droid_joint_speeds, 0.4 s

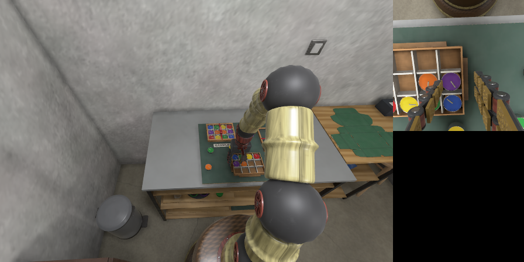R joints 25 16 36 104 0 24 -10, 456 -201 68, 0 0 -100, 27 96 0, 52. Torso joints 236. Base. Camera 48 164 943, 60 -20 -77, -32 -95 0

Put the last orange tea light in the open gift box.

[-0.46, -0.05, 0.02, 0.06, -0.01, -0.04, 0.47, 0.60, 0.000, 0.000, 0.000, 0.000]
